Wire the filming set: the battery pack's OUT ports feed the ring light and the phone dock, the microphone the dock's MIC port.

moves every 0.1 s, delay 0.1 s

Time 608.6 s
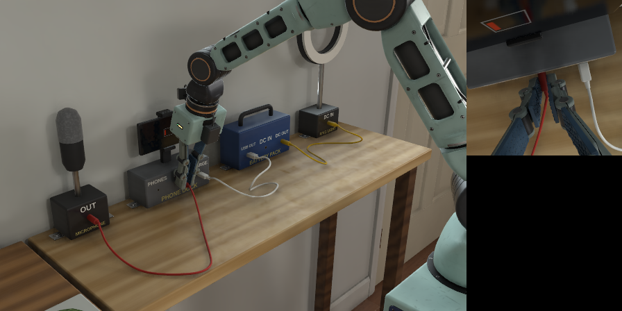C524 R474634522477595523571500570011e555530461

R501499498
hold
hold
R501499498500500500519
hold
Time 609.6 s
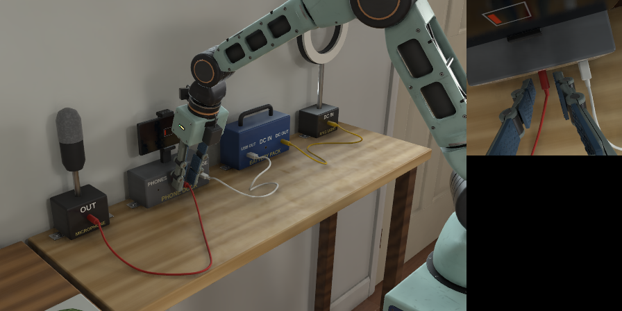C524 R474634521476594524571500570030e556530460

R503483497
R509470491500500500482
R517459483
R525457476500500500523
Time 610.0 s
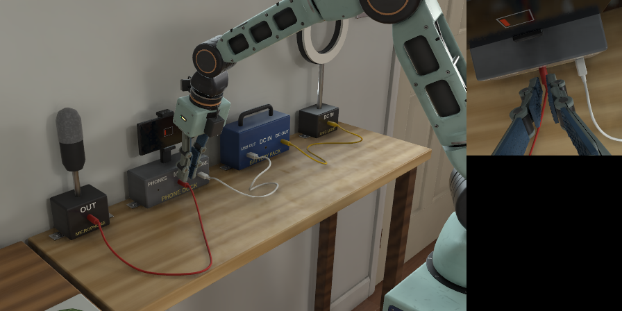C524 R476627519476594524571500570005e561527458

R530460472
R531465471500500499529
R528470473
R523477477500500499511
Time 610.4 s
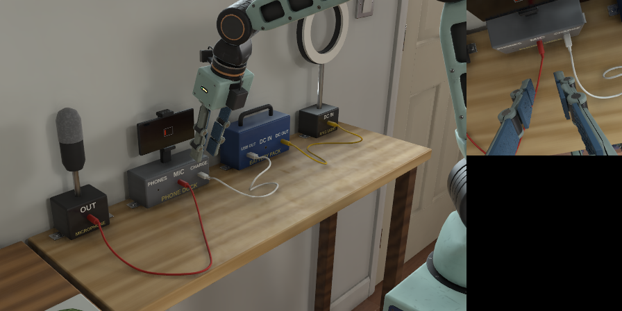C524 R487610508475594524571501570039e580519452

R517484484
R510490490
R504496496
hold
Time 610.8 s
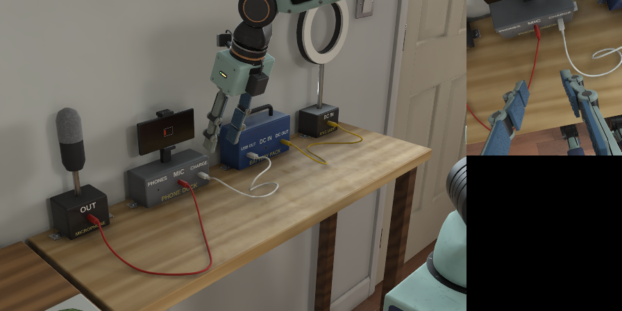C524 R495602500475594525571500570050e591517449

hold
hold
hold
hold
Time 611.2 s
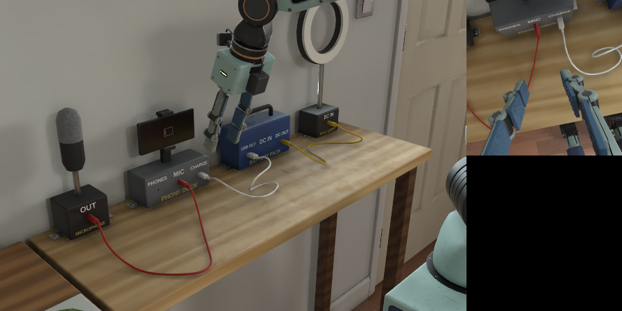C524 R495602500476594524571500570050e591517449

hold
hold
hold
hold
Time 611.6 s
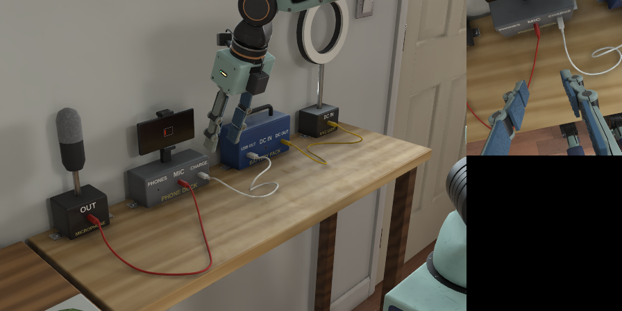C524 R495602500476594524571500570050e591517449

hold
hold
hold
hold
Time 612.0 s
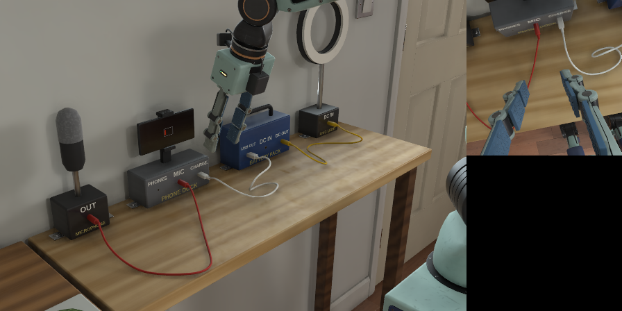C524 R495602500476594524571500570050e591517449

done
